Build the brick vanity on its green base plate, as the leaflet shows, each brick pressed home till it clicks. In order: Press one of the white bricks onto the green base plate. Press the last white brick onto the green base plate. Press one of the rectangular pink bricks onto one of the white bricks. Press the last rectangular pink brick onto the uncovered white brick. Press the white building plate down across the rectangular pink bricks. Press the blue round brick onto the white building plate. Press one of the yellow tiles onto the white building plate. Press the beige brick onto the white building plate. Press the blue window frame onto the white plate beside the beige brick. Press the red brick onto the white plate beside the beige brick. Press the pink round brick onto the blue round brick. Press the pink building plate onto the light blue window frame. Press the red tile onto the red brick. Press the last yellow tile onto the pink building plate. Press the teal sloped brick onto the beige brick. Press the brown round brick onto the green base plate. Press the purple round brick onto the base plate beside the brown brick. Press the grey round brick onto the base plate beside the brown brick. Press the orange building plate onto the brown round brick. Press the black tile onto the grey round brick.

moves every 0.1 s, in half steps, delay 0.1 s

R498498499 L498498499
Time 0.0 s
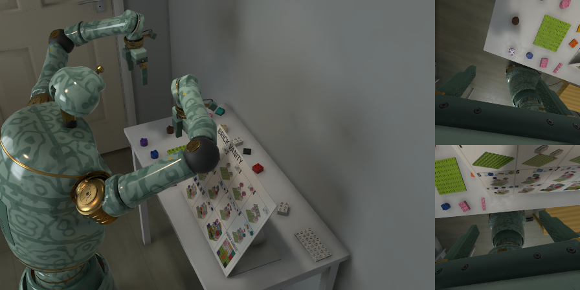C539 R477757561500600500552500415110e489706490 L426749653501600500552499415110e358719662

R498496499 L498496499
R498488499e497490498 L498486499e496484495
R497476498e492480497 L497476498e493468493
R497464498501500498500e490468498 L495464497501500498500e491456489
R497458498e486460495 L497456498e492450487
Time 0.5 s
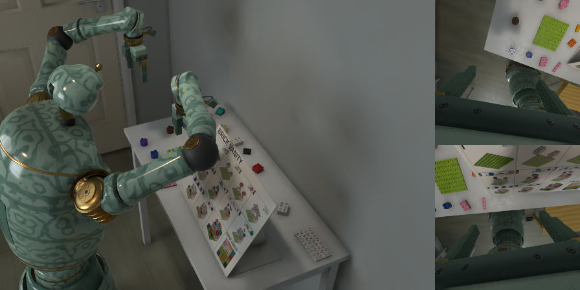C539 R476754561500600500552500415110e489704490 L426746652501600500552499415110e358715661

R498452499e483456496 L498450499e495446487
R498450499e484456499 L498450499e495446487
R498450499e484454499 L498452499e496448488
R498456499e485456497 L498456499e496450488
R500462500e487460498 L498460499e497456491
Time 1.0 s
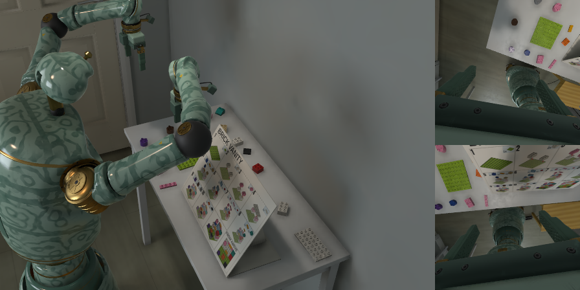C539 R476740561500600501552500415110e484692489 L426733652501600500552499415110e356701658

R500460500e488462499 L500460500e497456491
R500456500e487458498 L500456500e497452491
R499454497e487454498 L498454499e497452491
R499456497e487454498 L498456499e497452491
R500456500e486454500 L500456500e498450489
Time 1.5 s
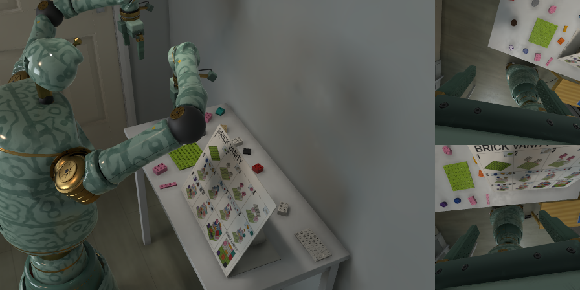C539 R476729560500600500552500415110e481681488 L426721652501600500552499415110e356688655

R500460500e487458501 L500458500e497454491
R500458500e488458499 L500458500e497456491
R500456500e488458499 L498458499e498456492
R498456499e490458500 L498456499e498454492
R498460499e490458500 L500458500e498454492
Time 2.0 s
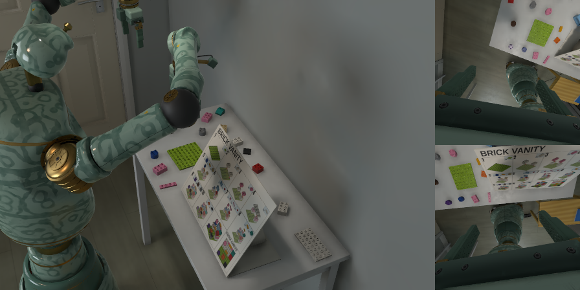C539 R476718561500600501552500415110e477669488 L426710652501600500552499415110e355675652

R500458500e490458500 L500458500e498454492
R500458500e490458500 L500460500e500456493
R500458500e490456500 L500458500e500454493
R500458500e492458502 L500456500e501454491
R500460500e492460502 L500458500e501456491
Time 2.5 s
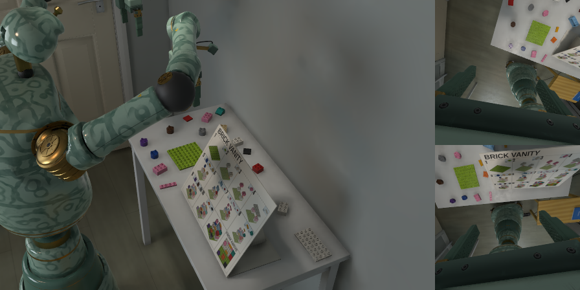C539 R476707561500600501553500415110e475657488 L426699652501600500552499415110e355663650

R501466498e494464501 L500466500e501462496
R501476498e497470501 L500478500e499468497
R500486500500500500500e499480502 L500486500500500500500e501480498
L500496500e503494499
hold
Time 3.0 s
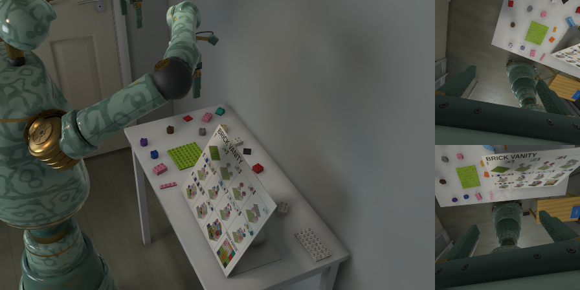C539 R476701561500600500552500415110e473649488 L426693653501600500552499415110e355654649

R500498500500500500500
hold
hold
B500500499
B502500494
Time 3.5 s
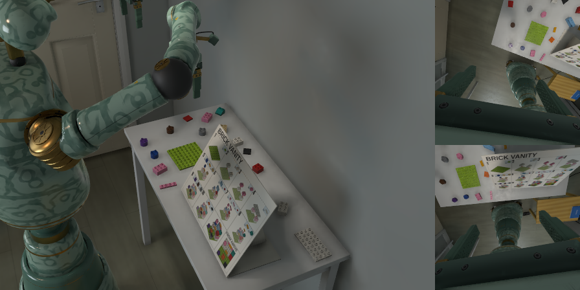C539 R477701561500600500552500415110e473649489 L426693653501600500552499415110e355654649

B505501487
B509501479
B511501472
B514501465
B516502458
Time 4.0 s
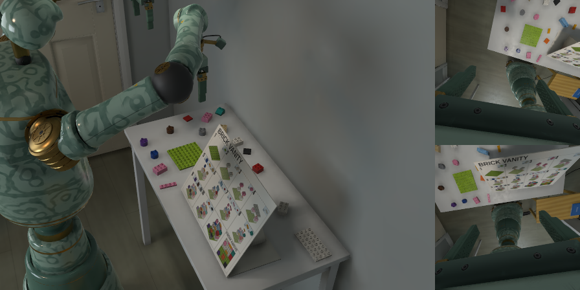C539 R481701556500600500547500412110e474649484 L437693651501600500547499412110e366654651

B518502453
B521502447
B523502443
B524502439
B525502436
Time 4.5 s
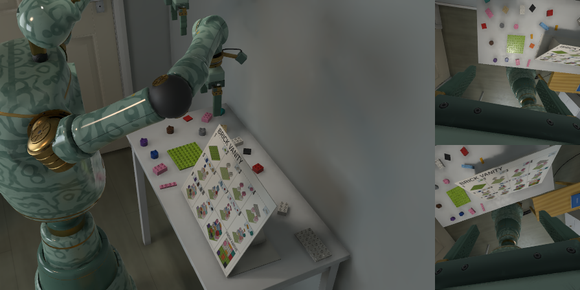C539 R496701538500600500528500404110e474649471 L472693640501600499528499404110e398654655

B526502434
B526502433
B526502432
B527502432
B527502433
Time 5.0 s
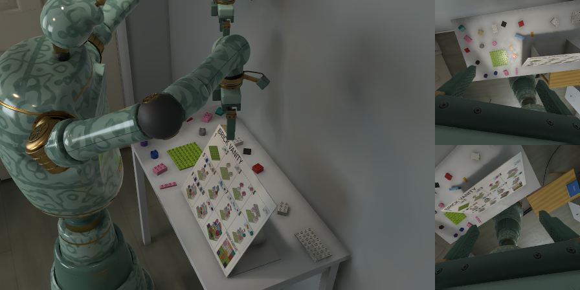C539 R507701513500600500503500400110e470649453 L509693617501600499503499400110e441654650

B525502437
B524502439
B523502442
B520502447
B519501452
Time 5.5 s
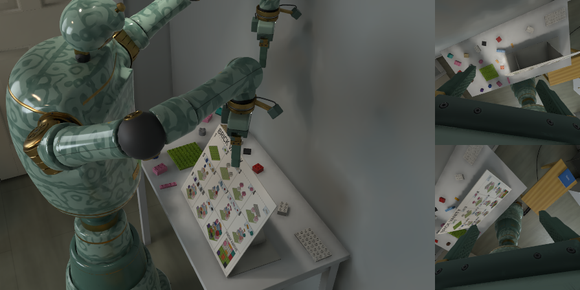C539 R513701487500600500480500402110e462649438 L538693588500600499480499402110e480654635

L496498501 B517501458
B514502465
B511502471
B508501479
B505500486
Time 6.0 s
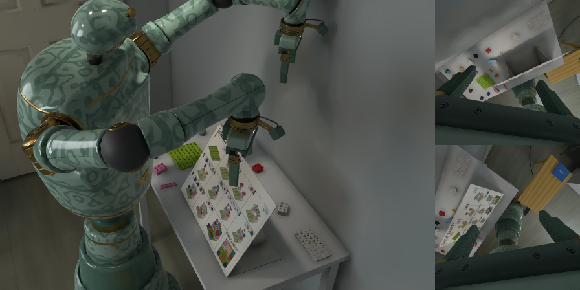C539 R513701472500600500467500406110e455649429 L552693569500600499467499406110e503654622

hold
hold
hold
hold
hold
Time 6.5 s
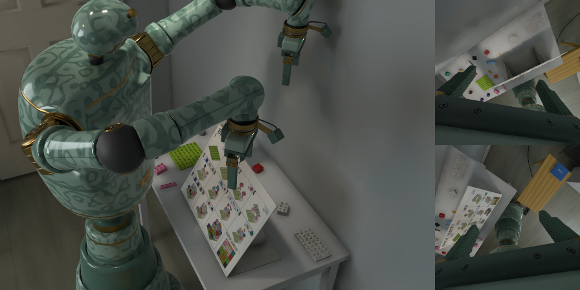C539 R512700470500600500466500406110e454649427 L553693566500600499465499406110e506654619

hold
hold
hold
E504500
E521502
E550505
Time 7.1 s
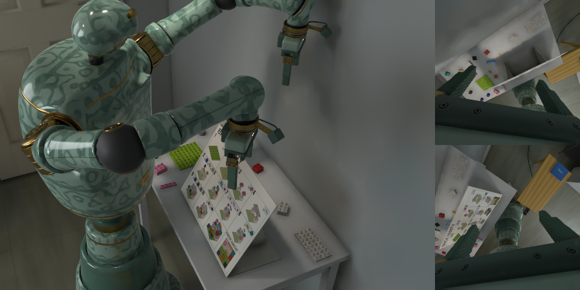C539 R513700470500600500466500406110e454649428 L553693566500600499465499406110e506654619

E583509
E613513
E636515
E651516
E654516
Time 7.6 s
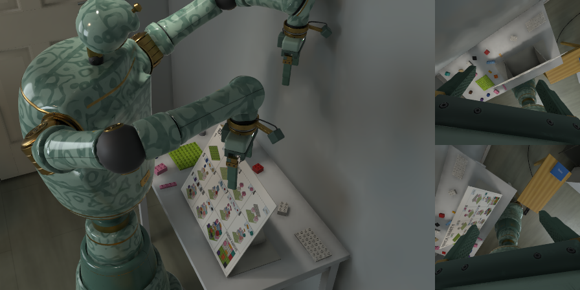C539 R513700470500600500466500406110e454649428 L553693566500600499465499406110e506654619

E647516
E630514
E603511
E569508
hold
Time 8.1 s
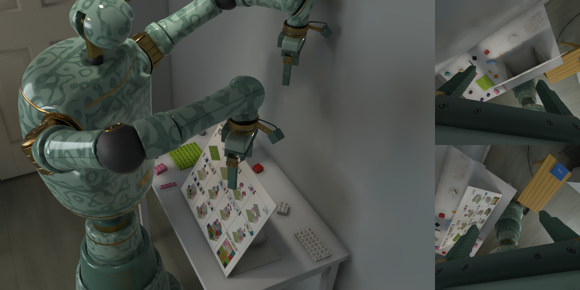C539 R513700470500600500466500406110e454649428 L553693566500600499465499406110e506654619

hold
hold
hold
hold
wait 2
L497504495500500500460
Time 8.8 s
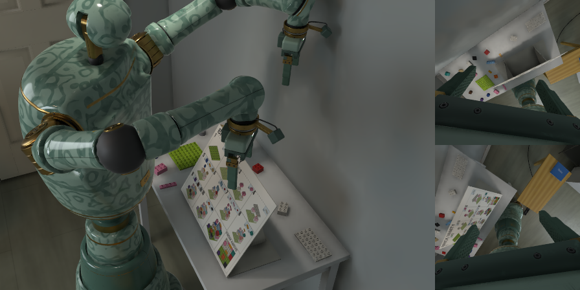C539 R513700470500600500466500406110e454649428 L553693566500600499465499406110e506654619

L496516489500500500460
L496542481500500500476
L496568474500498500500
L494588471
L493600469500498500500
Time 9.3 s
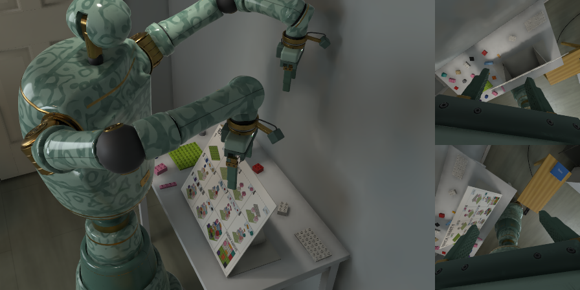C539 R512700470500600500466500406110e454649428 L553701562500600499466499406065e508657619

L492606467500496500500
L494606466
L494608466500498500500
L493606469500498500500
L494596475499498498500
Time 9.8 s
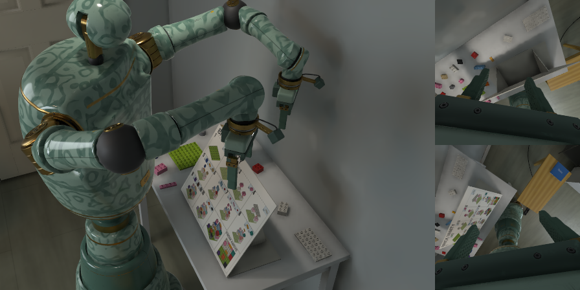C539 R513700470500600500466500406110e454649428 L551730553499600500468500405065e514670615

L497584479499498498500
L500558488
L500536496
L500516500
hold
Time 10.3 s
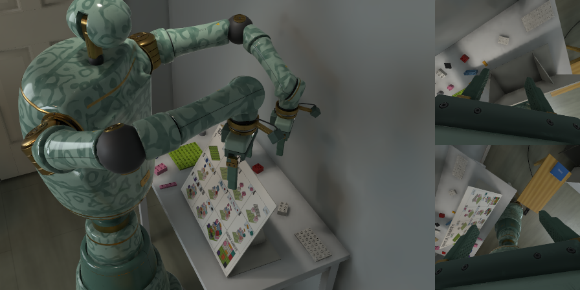C539 R513700470500600500466500406110e454649428 L551749549500600500470500405065e517679611

hold
hold
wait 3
L499498498
hold
hold
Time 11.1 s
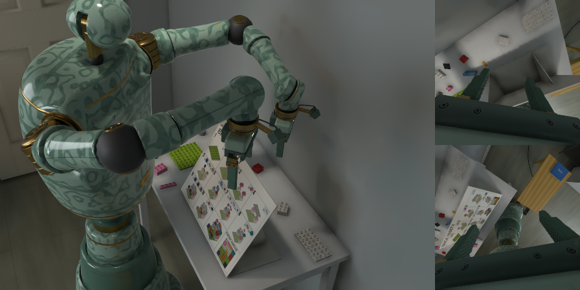C539 R513700470500600500466500406110e454649427 L551750549500600500470500405065e517680611

hold
L502508503
L505524504
L509556507
L513586506
L514608508
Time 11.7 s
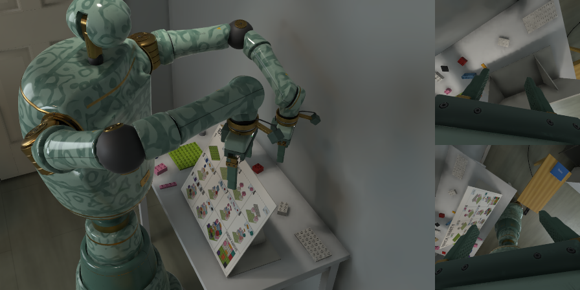C539 R512700470500600500466500406110e454649428 L552758549500600500470500405065e517683611

L515620510
L515624510
L515624510e499566468
L515622510
L515622510
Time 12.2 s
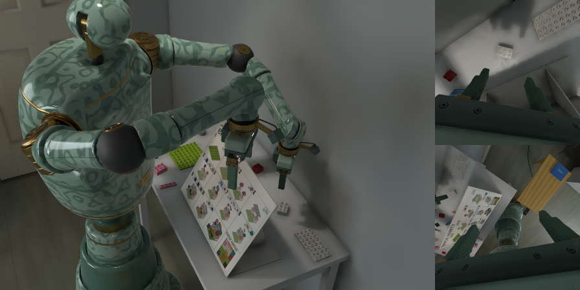C539 R513700470500600500466500406110e454649428 L557790552499600500470500405065e518700604

L514616508
L510602505501500497500
L507572503
L504544502
L503520501
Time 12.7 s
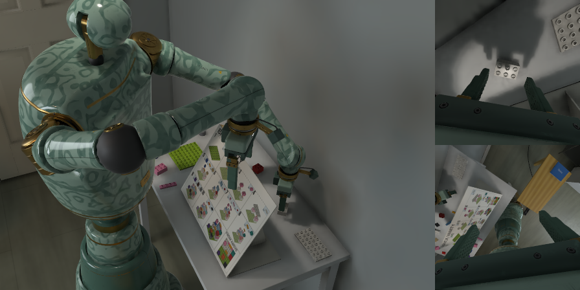C539 R513700470500600500466500406110e454649428 L560816553499600500470500405065e514719592

L500506500
hold
hold
L501510502499498498500
L499522503
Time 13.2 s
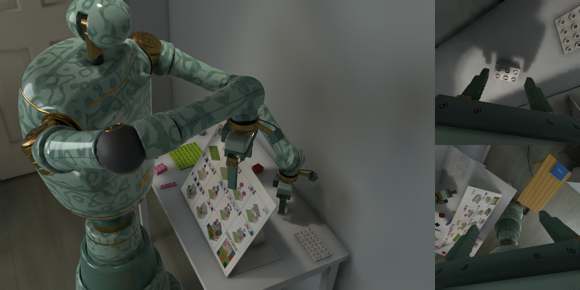C539 R513700470500600500466500406110e454649428 L560818553500600500470500404065e513721590

L499526503
L501524502
L500516500
hold
hold
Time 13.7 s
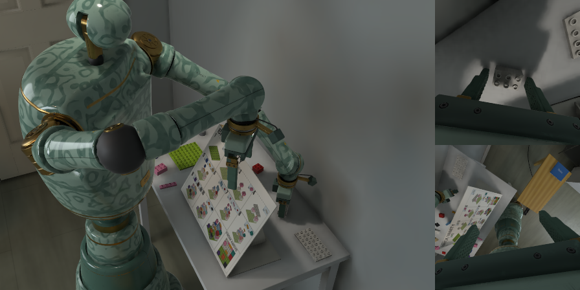C539 R513701470500600500466500406110e454649428 L560824553500600500471500404065e511726586

L498498501500500500460
L500498500500500500460
L500500500500500500460
L500500500500500500490
L498496501500500500490
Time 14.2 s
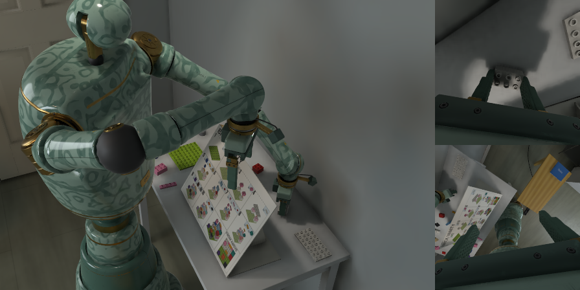C539 R513700470500600500466500406110e454649428 L560824553500600500471500404046e511726586

L498486501500500500490
L497474507
L483466534e516458565
L465462563
L452466587
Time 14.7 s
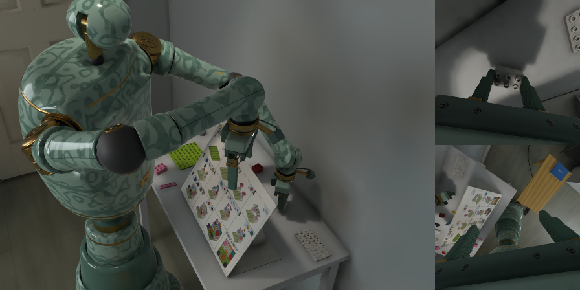C539 R513701470500600500466500406110e454649428 L558818558501600500471500404046e513721593

L445472598
L443476604
L442478605501504502500
L442478605501514502500
L440478606499528503500
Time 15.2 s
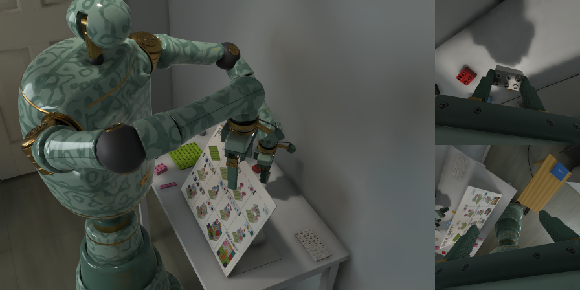C539 R513701470500600500466500406110e454649427 L544811584501600500469500405046e508709623

L442480605499536503500
L443482604501538502500
L447488597501534502500
L454496583501528502500
L470506555501518502500
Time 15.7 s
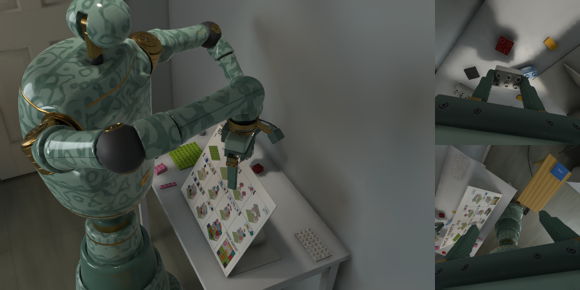C539 R512700470500600500466500406110e454649427 L529807611501600500441500419046e492701645

L484514531500510500500
L493510511
L499502503
hold
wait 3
L499500498e490514503
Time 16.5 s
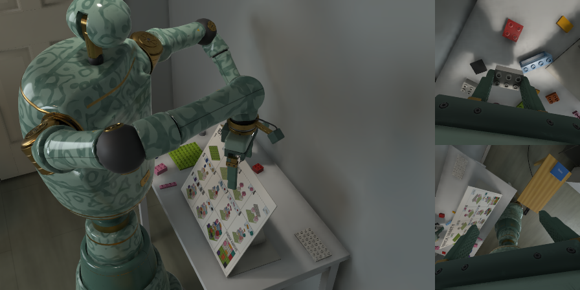C539 R513700470500600500466500406110e454649428 L526809617501600500436500423046e488700649

Le484520508
Le484518508
L500498500500500500500e485514507
Le484518505
Le486518504
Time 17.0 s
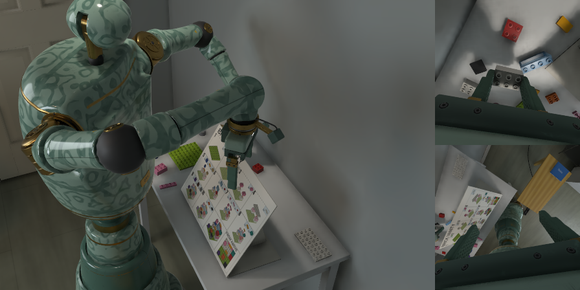C539 R513700470500600500466500406110e454649428 L526808617500600500436500423046e485704650

Le486518504
L499500498e481520504
Le479526503
Le480524502
Le480524502
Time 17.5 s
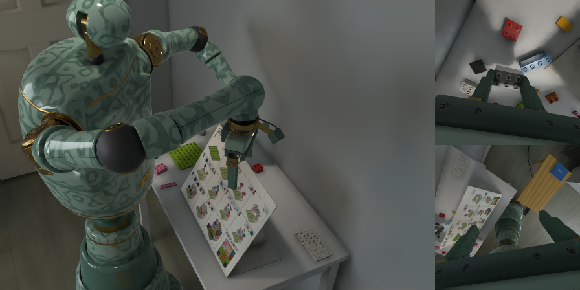C539 R513700470500600500466500406110e454649427 L526809617500600500436500423046e480709651

Le479526501
L499500498e474534499
Le473536498
L499500498e471542494
L501500497500502500500e468548489
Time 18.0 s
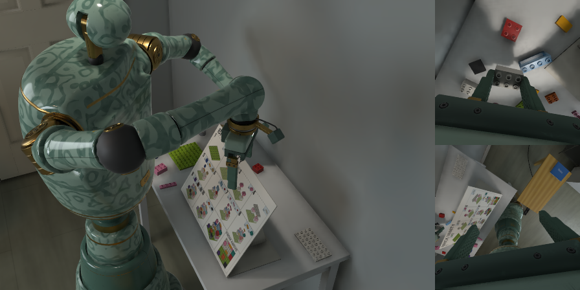C539 R513701470500600500466500406110e454649427 L526809617500600500436500423046e474717652

Le463554485
L499500498500500500500e462560479
L499500498e459564471
Le469550472
hold
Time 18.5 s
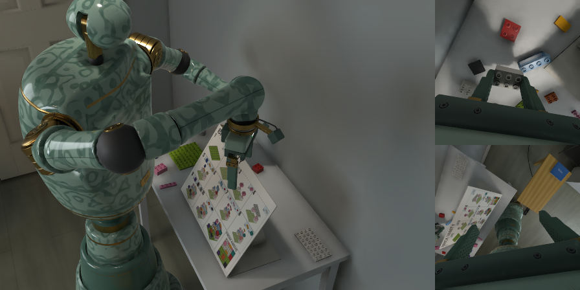C539 R513700470500600500466500406110e454649427 L526809617500600499435500424046e464732647

hold
hold
hold
L487490501500502500500
L469486502500506500500
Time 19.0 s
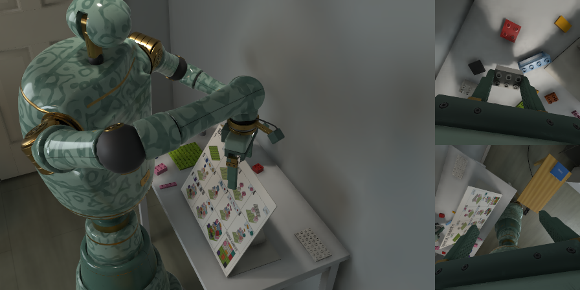C539 R513701470500600500466500406110e454649428 L526809617500600500435500424046e462735645

L436492506500516500500e455476530
L406504507498524501500e433474533
L384514509498532501500e419470532
L375524510498536501500e412470525
L382532510501534502500e417478513
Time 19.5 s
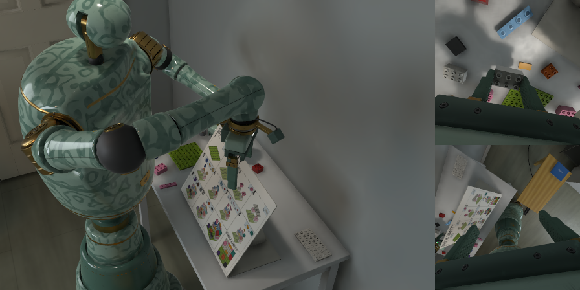C539 R513700470500600500466500406110e454649427 L504809619501600499421500439046e448728653

L397536508501528502500e427488502
L437536503500516500500e455500495
L472532500500508500500e481510492
L493520500
hold
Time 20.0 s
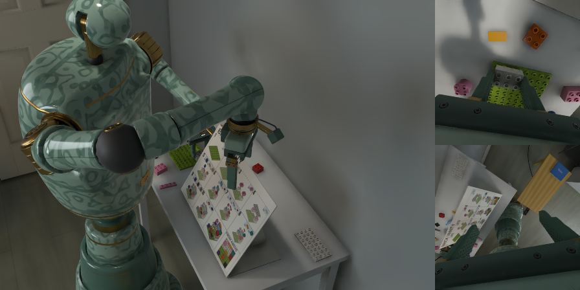C539 R512701470500600500466500406110e454649427 L486818620500600500411500454046e433726653

hold
hold
L504500502
L509502507
L510502508499500498500
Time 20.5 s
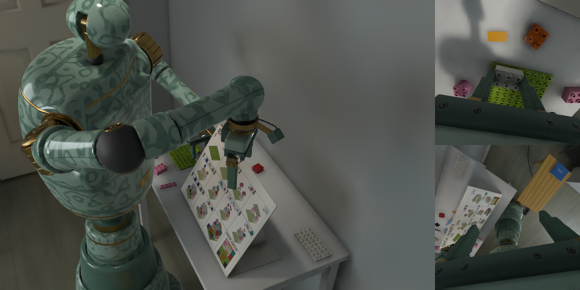C539 R512700470500600500466500406110e454649428 L486818620500600500411500454046e433726653

L509502507501500497500
L505506504
L500508500
L500508500
L500506500
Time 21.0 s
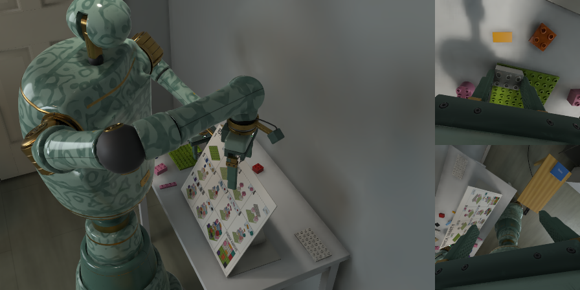C539 R513700470500600500466500406110e454649428 L488820622501600500411501454046e434727653

L500504500
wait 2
L498502501
L498508501
L500512500
L500516500
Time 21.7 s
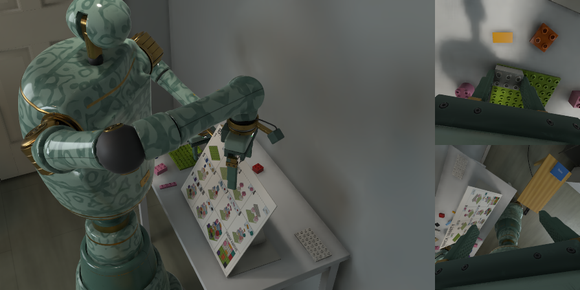C539 R512700470500600500466500406110e454649428 L488821622502600500411502454046e434728652

L498520501
L497518499
L498518501500500500500
hold
L498512501
L498508501
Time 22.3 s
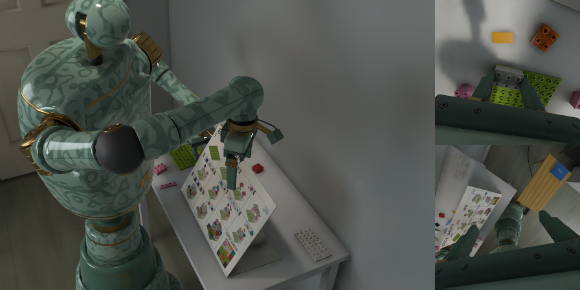C539 R512701470500600500466500406110e454649428 L488822622502600500411502454046e434728652

L498502501
L499500498
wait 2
L498500501
hold
L498500501500500500510
